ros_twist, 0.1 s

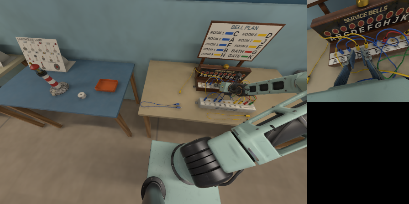R 600 -291 84, 74 1 -67, 1 -100 0, 23. Base. Camera -10 144 687, 54 7 -84, 13 -99 0

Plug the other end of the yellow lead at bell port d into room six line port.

twist: {linear: {x: -0.080, y: 0.031, z: 0.067}, angular: {x: 0.08, y: 0.05, z: 0.30}}
gripper: {position: 0.023}
cmd_vel: {linear: {x: 0.000, y: 0.000}, angular: {z: 0.00}}
